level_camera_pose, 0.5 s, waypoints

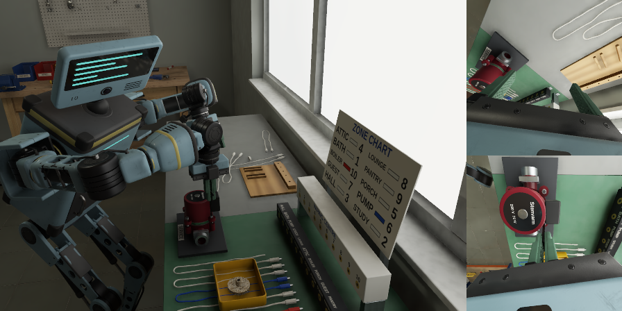R -90 576 1017, 0 100 0, 92 0 38, 4. L -103 538 1296, 24 94 -25, 71 0 70, 110. Base. Camera 737, -1 40 92, 100 4 0
R478644504500600500592500538004 L474635574524594475571500570110 B500500500

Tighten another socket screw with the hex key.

R477644504500600500573500432000 L474635574524594475571501571110
